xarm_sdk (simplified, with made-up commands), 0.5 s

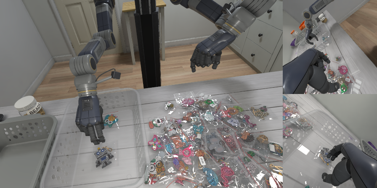R 774 -93 54, 9 2 -100, 97 22 9, 44, tips 15 17 124, 24 76 125, 6 77 125, -10 40 66, -21 39 59. L 554 270 167, 0 -2 -100, -24 97 -2, 42, tips 15 -8 124, 15 -85 126, 6 -44 75, -10 -40 66, -22 -39 59. Camera 1081 134 502, -74 -16 -65, -11 99 -11
right.set_servo_cartesian([774.2, -92.8, 53.9, 175.0, 0.1, 103.0])
right.set_gripper_position(390)
right.move_thumb(14.7, 17.5, 124.2)
right.move_index(23.6, 76.3, 125.2)
right.move_middle(6.1, 76.6, 125.2)
right.move_ring(-10.0, 40.4, 66.3)
right.move_little(-21.0, 38.8, 59.1)
left.set_servo_cartesian([554.0, 270.3, 167.2, -179.0, 0.0, -166.0])
left.set_gripper_position(368)
left.move_thumb(14.8, -7.7, 124.4)
left.move_index(14.9, -85.0, 125.5)
left.move_middle(6.3, -43.6, 74.7)
left.move_ring(-9.6, -40.1, 66.5)
left.move_little(-21.6, -39.2, 59.4)

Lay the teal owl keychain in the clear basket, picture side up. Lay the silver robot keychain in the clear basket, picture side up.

right.set_servo_cartesian([767.2, -93.5, 150.8, 175.9, 0.2, 102.9])
right.set_gripper_position(392)
right.move_thumb(14.9, 17.7, 124.2)
right.move_index(23.6, 76.4, 125.2)
right.move_middle(6.1, 76.3, 125.1)
right.move_ring(-10.0, 40.6, 66.4)
right.move_little(-20.6, 38.8, 59.1)
left.set_servo_cartesian([553.7, 270.3, 167.3, -179.0, 0.0, -166.0])
left.set_gripper_position(371)
left.move_thumb(14.8, -7.8, 124.4)
left.move_index(14.9, -84.4, 125.5)
left.move_middle(5.8, -43.6, 74.5)
left.move_ring(-9.7, -40.5, 66.3)
left.move_little(-21.3, -38.5, 59.5)
